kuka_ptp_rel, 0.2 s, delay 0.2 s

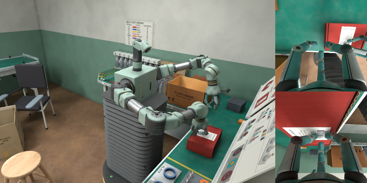R joints 87 25 -90 96 -102 72 76, 508 26 88, 0 50 -86, -88 41 24, 23, tips 0 -19 146, 18 10 146, -17 10 147. L joints 110 40 -97 107 -117 99 -21, 526 180 197, 25 -5 -97, 52 -83 18, 24, tips 0 20 146, 17 -10 147, -18 -10 146. Torso joints 251. Base. Camera 756 -1010 801, -53 74 -41, 81 59 1

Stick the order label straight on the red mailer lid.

R: PTP_REL {A1 2.38, A2 1.27, A3 0.97, A4 0.21, A5 1.88, A6 2.38, A7 -1.59}
R: GRIP(55.8)
R: SET_thumb({thumb_x 0.0, thumb_y -9.4, thumb_z -1.0})
R: SET_index({index_x 4.2, index_y 2.2, index_z 0.0})
R: SET_middle({middle_x -5.0, middle_y 3.0, middle_z 0.0})
L: PTP_REL {A1 0.03, A2 0.01, A3 0.01, A4 0.09, A5 -0.01, A6 0.02, A7 0.07}
L: GRIP(50.0)
L: SET_thumb({thumb_x 0.0, thumb_y 4.0, thumb_z 0.0})
L: SET_index({index_x 4.0, index_y -2.0, index_z 0.0})
L: SET_middle({middle_x -4.0, middle_y -2.0, middle_z 0.0})
